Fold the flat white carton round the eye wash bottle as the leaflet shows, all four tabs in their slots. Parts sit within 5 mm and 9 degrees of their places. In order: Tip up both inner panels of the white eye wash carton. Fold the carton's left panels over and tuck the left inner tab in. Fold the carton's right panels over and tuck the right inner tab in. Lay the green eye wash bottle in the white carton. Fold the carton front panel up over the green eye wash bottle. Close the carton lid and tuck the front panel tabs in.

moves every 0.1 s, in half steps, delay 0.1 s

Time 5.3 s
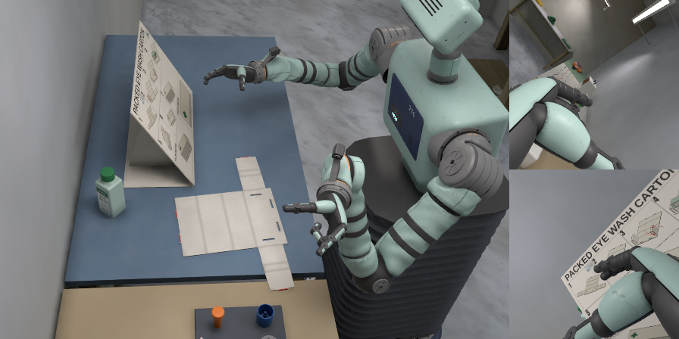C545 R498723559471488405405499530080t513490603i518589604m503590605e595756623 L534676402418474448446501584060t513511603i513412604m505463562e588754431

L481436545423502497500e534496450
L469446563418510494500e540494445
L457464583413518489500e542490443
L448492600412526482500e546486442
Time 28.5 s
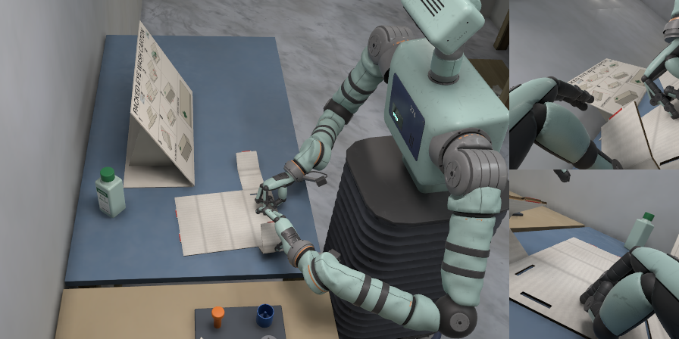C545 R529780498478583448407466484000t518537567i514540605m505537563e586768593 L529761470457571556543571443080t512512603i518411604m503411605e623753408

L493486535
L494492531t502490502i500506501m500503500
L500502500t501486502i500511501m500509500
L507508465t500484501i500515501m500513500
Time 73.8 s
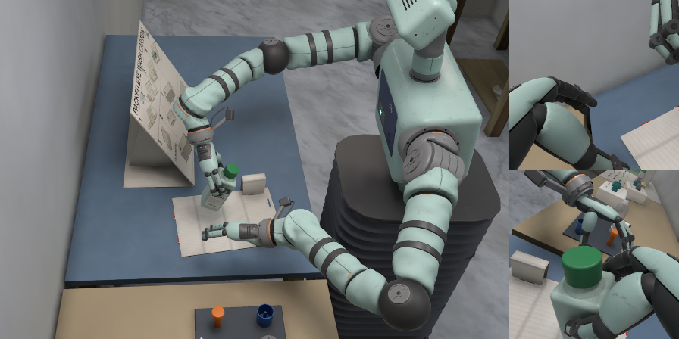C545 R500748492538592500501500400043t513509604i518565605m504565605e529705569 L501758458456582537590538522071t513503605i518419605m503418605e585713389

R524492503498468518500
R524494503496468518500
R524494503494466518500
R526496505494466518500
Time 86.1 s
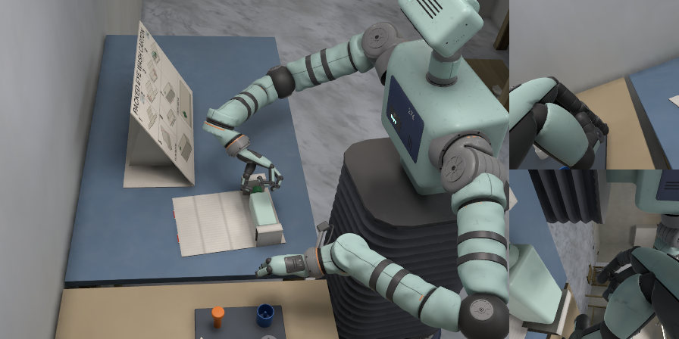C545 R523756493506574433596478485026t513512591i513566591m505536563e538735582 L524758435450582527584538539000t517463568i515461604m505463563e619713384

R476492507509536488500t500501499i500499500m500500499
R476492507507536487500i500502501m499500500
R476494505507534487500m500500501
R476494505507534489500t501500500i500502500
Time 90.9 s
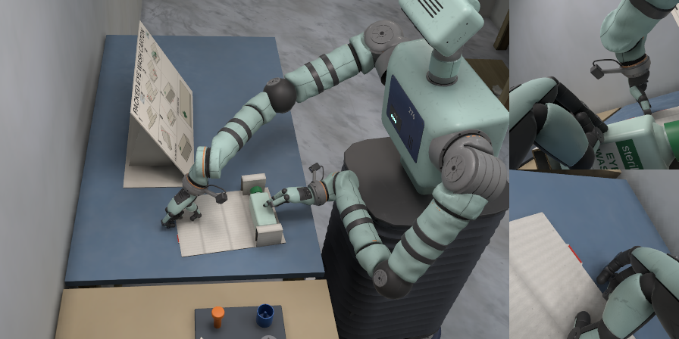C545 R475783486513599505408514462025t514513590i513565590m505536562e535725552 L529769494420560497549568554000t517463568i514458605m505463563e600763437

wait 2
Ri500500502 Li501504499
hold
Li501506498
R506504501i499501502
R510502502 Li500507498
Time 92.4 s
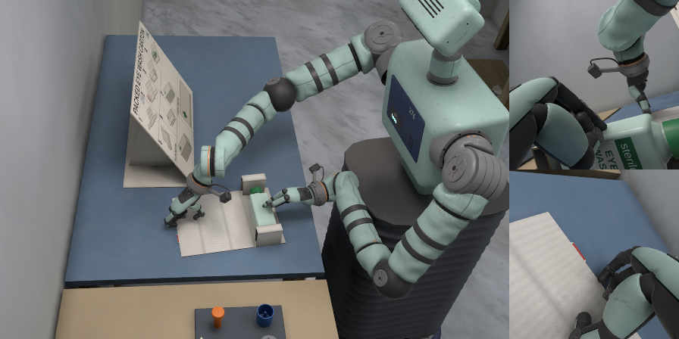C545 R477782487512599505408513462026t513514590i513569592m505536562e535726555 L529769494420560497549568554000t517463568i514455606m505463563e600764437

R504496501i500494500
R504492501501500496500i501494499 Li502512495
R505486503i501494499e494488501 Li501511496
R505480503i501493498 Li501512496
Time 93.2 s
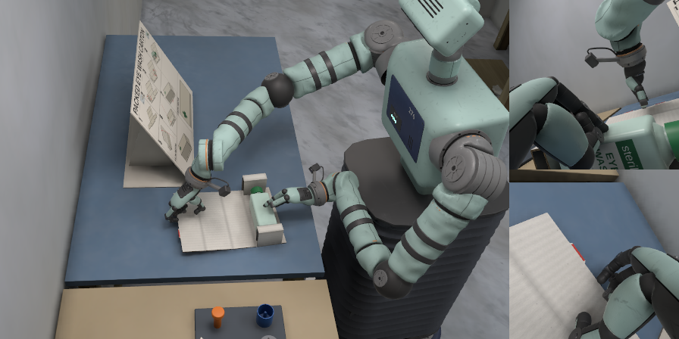C545 R478776487516599506409517463026t513513590i513568592m505536562e533723556 L529769493420560497549568554000t517463568i516460605m505463563e600763437

R514458503501498496500i501492497
R518456504501498494500
R527456506500500498500i501491497
R537460508500500502500 Li498509496
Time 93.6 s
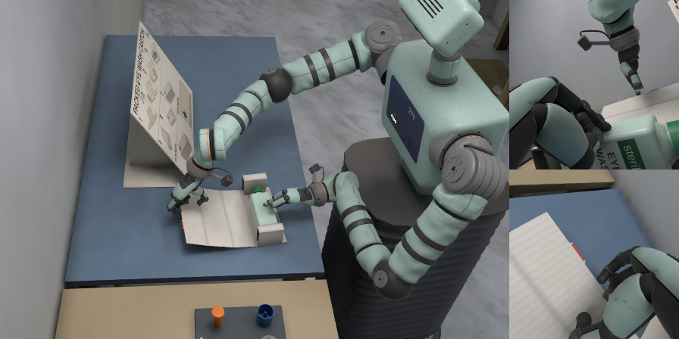C545 R481766488518598507409519463026t513513590i513568591m505536562e531720559 L529769493420560498549568555000t517463568i518461604m505463563e600763437

R543464512497498503500
R543468512497498503500i502489497
R520482504i502488497 L498510500
R491496496503500497500
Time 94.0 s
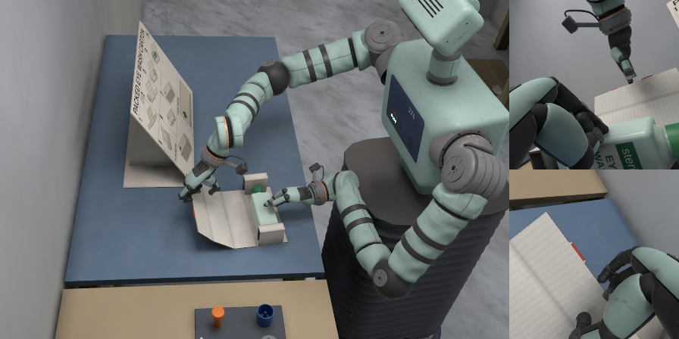C545 R487760489514599505409515462025t513513590i513566590m505536562e530720565 L529769494420560498549568554000t517463568i515461604m505463563e600763437

R469498491505500489500i500496500 Li501508497
R459496491505500485500i499505502
R473496494504500491500i499507503
Ri499506502
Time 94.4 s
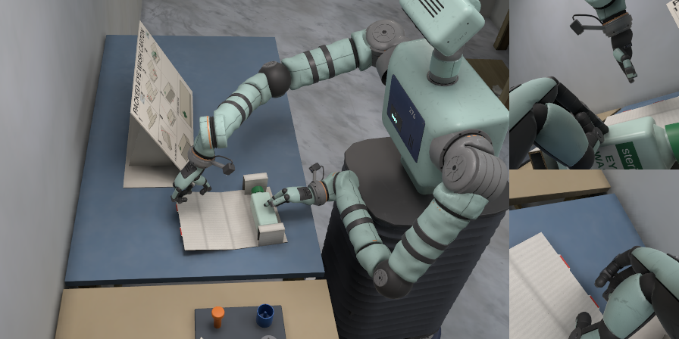C545 R481760488523597509410525463023t513513590i514562590m505536562e530716556 L529769494420560498549568554000t517463568i515461604m505463563e600763437

Li501507497
hold
Li500507497
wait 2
R500498498
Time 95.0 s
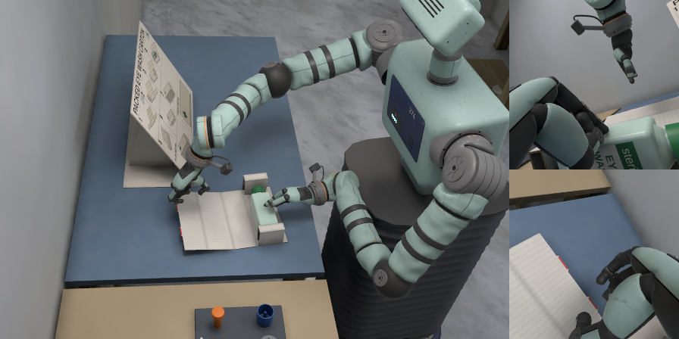C545 R481760488523597509410524463024t513513590i513565591m505536562e530716556 L529769494420560498549568554000t517463568i515461604m505463563e600763437

hold
Li500506497
R500498500
hold
R493510496500504498500i500499500
R479530491502510492500t501504500i501496499m500500499
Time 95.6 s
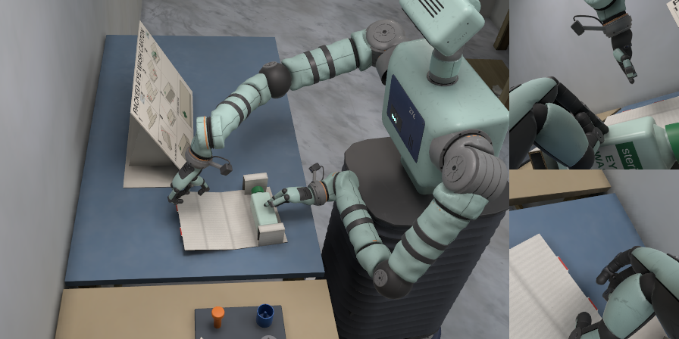C545 R481760488522597509410524463024t513513590i513565591m505536562e530716556 L529769494420560498549568554000t517463568i515461604m505463563e600763437

R474546490505512489500t500501500i500499500m499500500
R475554490505514489500t501505499i501495499m500500499
R485554493504514491500t500499500i499501501m500500501 Li500505497
R496544499503512495500t500501500i500498500m501500500e548466396
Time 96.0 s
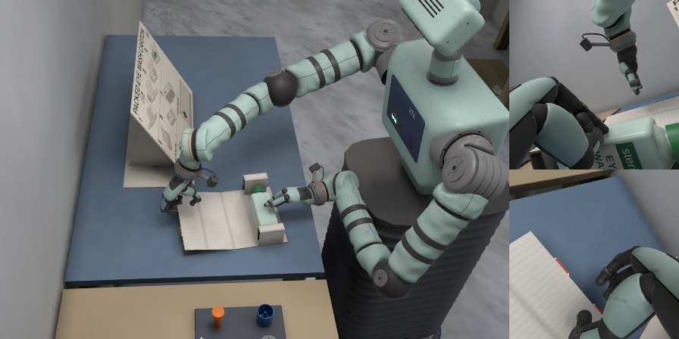C545 R476769486531595509410532472021t513516590i514562591m505536562e534713543 L529769494420560498549568554000t517463568i515461604m505463563e600763437

R503522503t500499501i500502501m500500501e536474430
R505504503500502500500i500501500e516490473
Rt500499500e503498495
Li500504498
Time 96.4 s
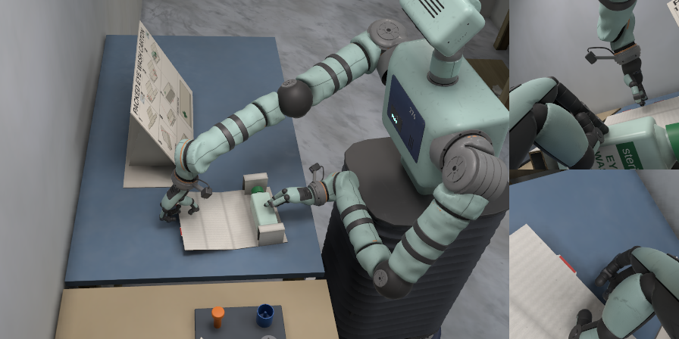C545 R476775485534594508409535477021t513516591i514562591m505536562e541708528 L529769494420560498549568554000t517463568i515461604m505463563e600763437

hold
R500502500e490512518 Li499503498
R504512501501504504500e470542563 Li499503498
R509520504500506508500e469548573 Li499503498
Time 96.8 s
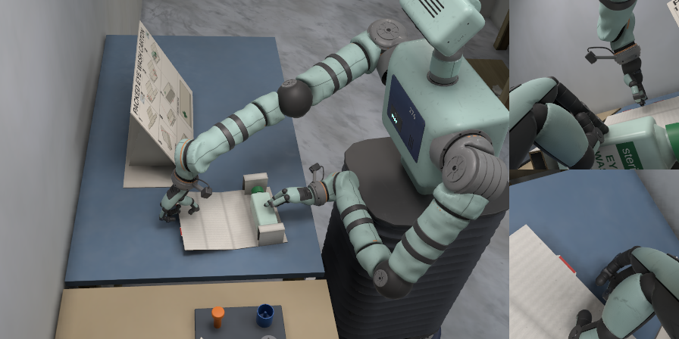C545 R476775485534594508409535477021t513515590i514563591m505536563e540709529 L529769494420560498549568554000t517463568i515461604m505463563e600763437

R513516505499504504500e486530546 Li499502498
R518508504500502498500e496514520 Li498502499
R520502504502500492500t500501500 Li498501499
R523496505500500490500t500502500i500498500 Li498501499
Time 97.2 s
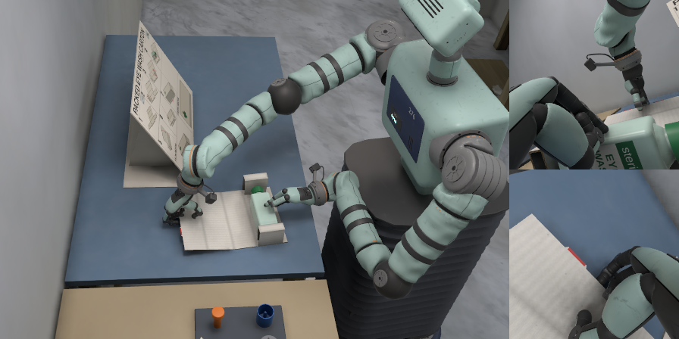C545 R478779486532594508408533480021t513515590i514563591m505536563e536717541 L529769494420560498549568554000t517463568i514460604m505463563e600763437

R520484504 Li498500499
R514468503501500496500t501505499i501494498m500500498
R514462503t501508498i502489496 Li497499499
R514462503t501510497i502487495m500500497
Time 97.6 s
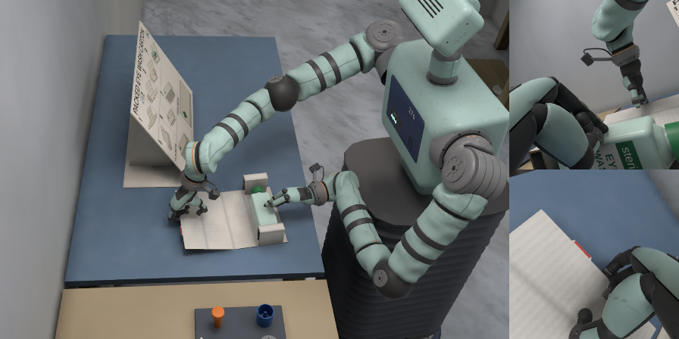C545 R481775487536593508409537480020t514518590i513565592m505537563e534717545 L529769494420560498549568554000t517463568i514460604m505463563e600764437

R516464503t500509498i502486495m500500497 Li497499500
R518466502t500505499i502488495m500500497 Li497498500
R522468503i502488495m500500497
R524470503i502490495m500500498
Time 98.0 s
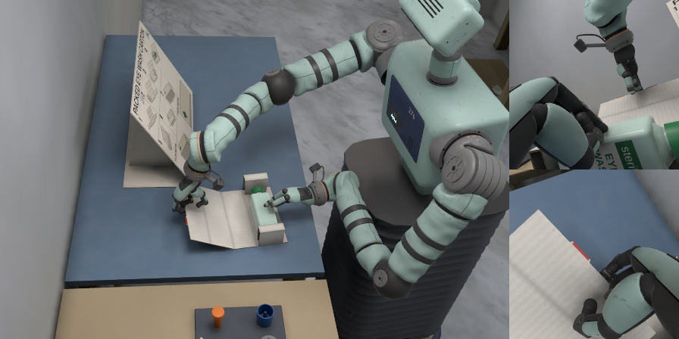C545 R484768487536593509409537481008t514528588i514560592m505536557e532716550 L529769494420560498549568554000t517463568i514459605m505463563e600764437

R514484501m500500498 Li497498500
R500498498t500501500i501491496m500501498
R498504498t501504499i502488495
R500502498t501508498i502488496m500501499 Li496498500
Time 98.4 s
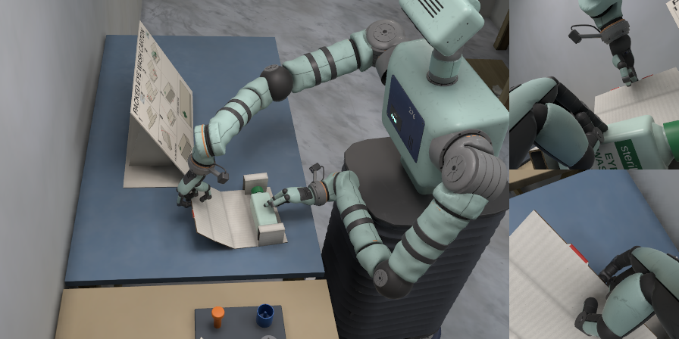C545 R485764488536593509409537481004t514529588i515555590m505537553e531715552 L529769494420560498549568554000t517463568i514458605m505463563e600764437

Rt501508497i502489496m500501500
Rt501507498i502490497
Rt501505498i502491497
Rt501505498i502490496
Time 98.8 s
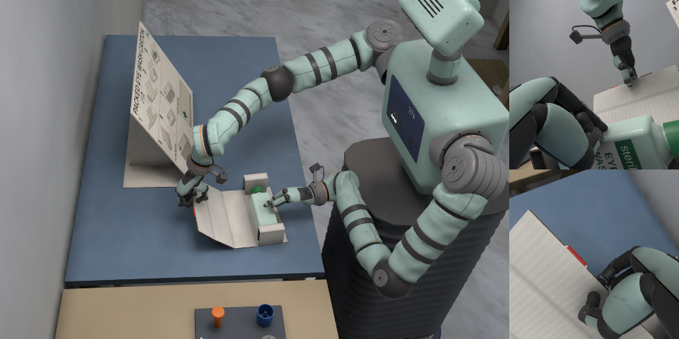C545 R485764488536593509409537481000t515535586i516549589m505538551e531715551 L529769494420560498549568554000t517463568i514458605m505463563e600764437

Rt501506498i501489495
R507496497
R518478500t500507498
R532460503i499489494
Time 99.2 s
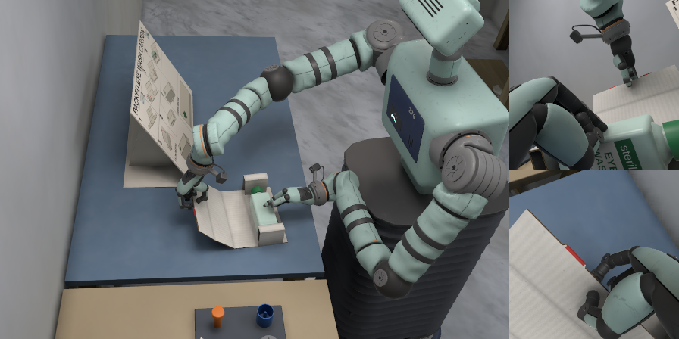C545 R486763488537593508409538481000t516535587i519548590m505538552e531715553 L529769494420560498549568554000t517463568i514457605m505463563e600764437

R540452505t501508497
R542454505e489484530 Li497499499
R545456508t502509495i502488493 Li497499499
R547458509500500502500 Li497499499
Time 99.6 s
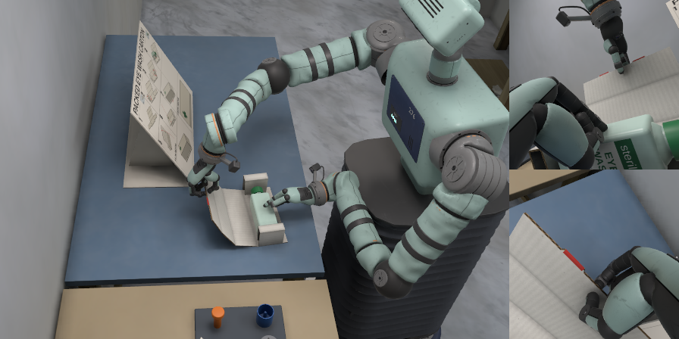C545 R493755489536593508409537481000t515535588i516547590m505538552e529713558 L529769494420560498549568554000t517463568i514457605m505463563e600764437

R549462509498500510500
R551468509496500518500 Li497499499
R553472510494500525500 Li497499499
R557478511493498529500
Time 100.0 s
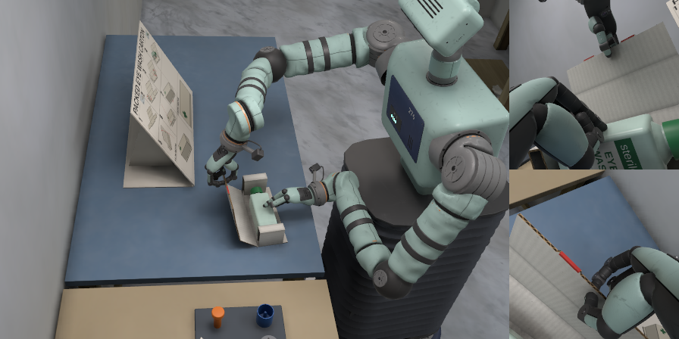C545 R504746492525597506406526480000t516534589i517547590m505538552e527709568 L529769494420560498549568554000t517463568i514457605m505463563e600764437

R557484511493498531500
R553488510493500529500 Li497500499
R547490509495500523500t501511494
R538492506497500516500t501508496i500491496
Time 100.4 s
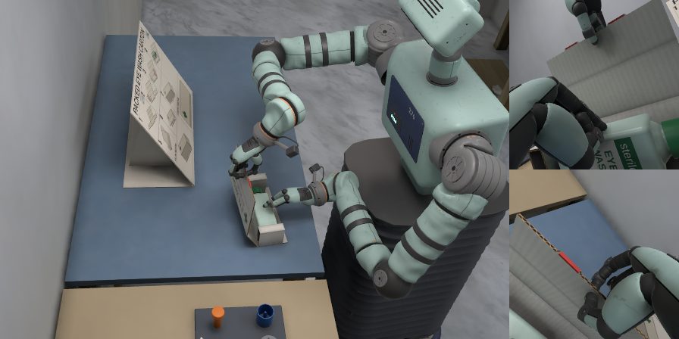C545 R514743494504600501402504479000t516534589i518547590m505538552e526708572 L529769494420560498549568554000t517463568i514456606m505463563e600764437

R512496501500500500500t500502499i500497499 Li498501499
R487498495505498485500t500499500i500500499 Li498501499
R473498494506498473500t500499499i500501499 Li498502499
R467500493507500471500t500498499i500502499e502506490
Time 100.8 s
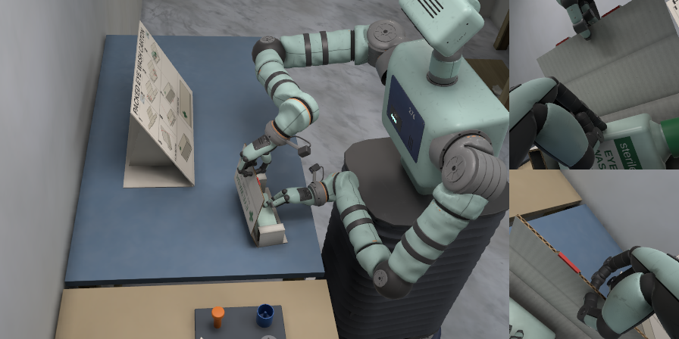C545 R517743494502600501402502479000t516534589i518547591m505538552e526707572 L529769494420560497549568554000t517463568i514456606m505463563e600764437

R465500492507500471500t500497500i500502500
R461502491507500471500t500497500i500503500
R443508487507500471500t499491502i499509500m500499504
R428514484506500475500t499496501i498505501m500499505 Li498503498
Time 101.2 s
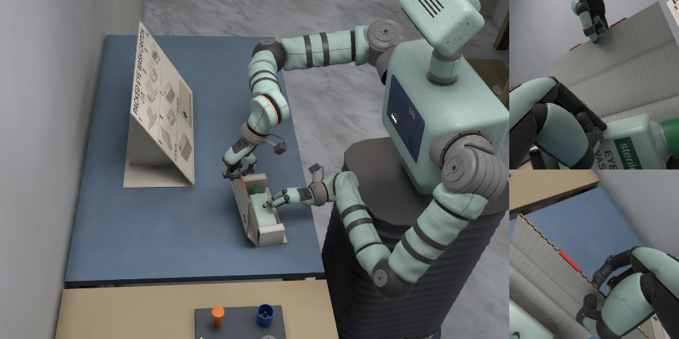C545 R508743493527596507406528480001t516531589i518551591m505538552e527707567 L529769494420560497549568554000t517463568i514456606m505463563e600763437

R427518486503500486500t499491501i497509500m500498506
R433518487499500496500t499495501i497506501m500500505 Li499503498
R432510485489500502500t499491501i496511500m500500505
R428502484479500503500t498487502i497511500 Li499503498
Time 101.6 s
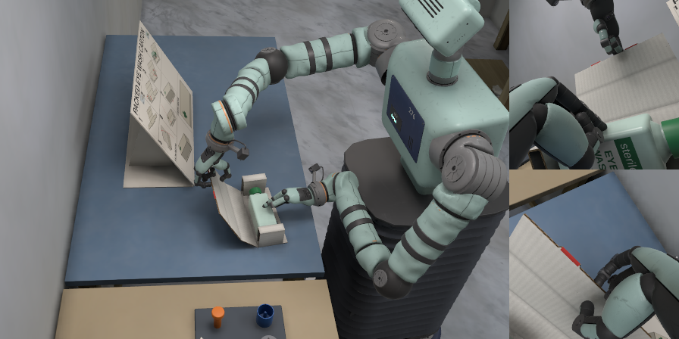C545 R493747489538592507410539480013t515522590i515561591m505536559e528708558 L529769494420560497549568554000t517463568i514456606m505463563e600763437

R426498483477500503500t498487503i498512504
R432498485479502502500t499489503i500507504m500500501
R461498491487502503500t499492502 Li499504498
R488498497
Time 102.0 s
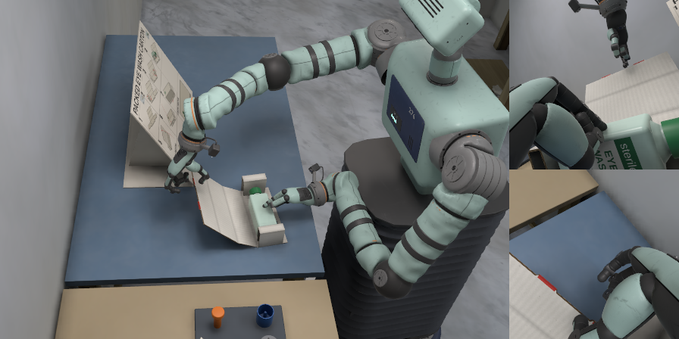C545 R478747485538592493410535475033t513509594i512573595m505536562e529707552 L529769494420560497549568554000t517463568i514456606m505463563e600763437

hold
Rt500499501 Li499504498
Li499504498
Li499504498
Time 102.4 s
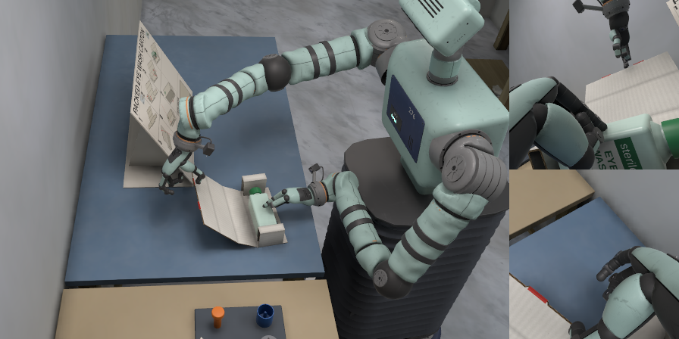C545 R478747485537593492409534475037t513505595i513573596m505536562e529707552 L529769494420560497549568554000t517463568i514457605m505463563e600763437

L502498500i499504498
L504484501500496498500i499504498
L512480503502502498500
L521484505504514501500i499501499
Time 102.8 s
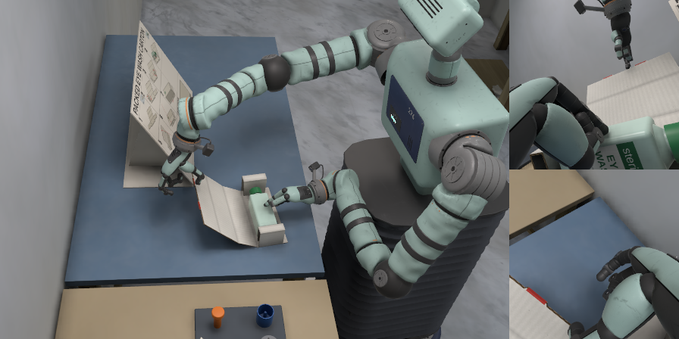C545 R477748485537593492409534475037t513505595i513573596m505536562e529707553 L530767494421561498550567555000t517463568i515462604m505463563e601764437

L526490504505520503500i499499500
L528494504507522504500i500499501
L529506507506518501500
L531524507502510498500
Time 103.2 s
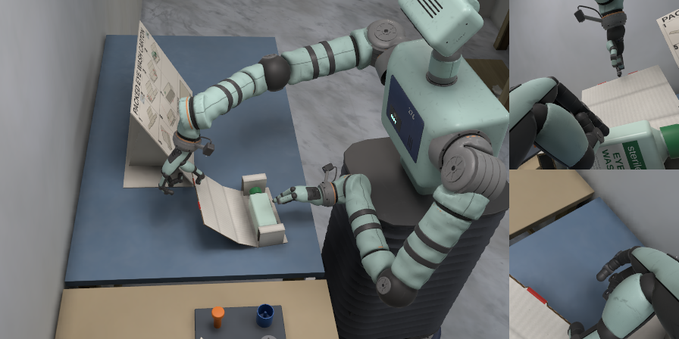C545 R477747485537593492409534475037t513505595i513573596m505536562e529707553 L536767495420559513557566550000t517463568i515462604m505463563e601761429

R502498502 L523540505501504496500i500498501
L507550504501502494500e491496494
R491508496497498503500 L496546499502504492500e481490492
R471526483496498507500 L492536498e485490493
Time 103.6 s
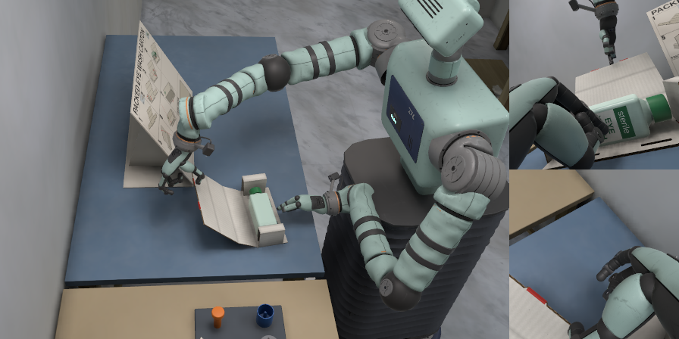C545 R477748485536593492409533474037t513505595i513573596m505536562e529707553 L538776496423562515560563549000t517463568i515460605m505463563e602761428

R471544483498498508500 L494526499501502496500
R487558493502498502500 L497520497
R520548504502498492500 L500514500
R561524514504496480500 L502510500
